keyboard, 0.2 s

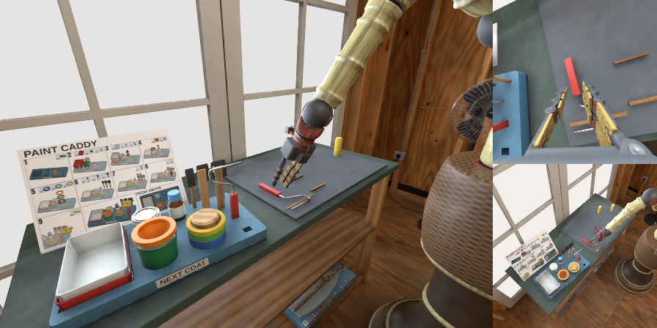R 108 360 715, -32 90 31, 89 17 42, 34. Base. Camera 1278, -2 38 93, 100 4 0

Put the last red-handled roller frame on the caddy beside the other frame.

> a8 f5 w7 i2 q6 l4
